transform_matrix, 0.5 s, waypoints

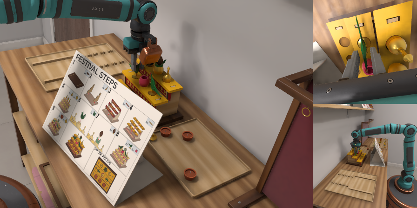R 678 304 917, 0 0 -100, 94 33 0, 24. Base. Camera 457 -769 1543, 23 78 -59, 97 -21 10
matrix: -0.330 0.944 0.001 0.678 0.944 0.330 -0.002 0.304 -0.002 0.000 -1.000 0.917; gripper: 0.024
base: 0.000 0.000 0.000

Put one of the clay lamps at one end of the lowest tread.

matrix: -0.244 0.970 0.000 0.689 0.970 0.244 -0.003 0.284 -0.003 -0.001 -1.000 0.987
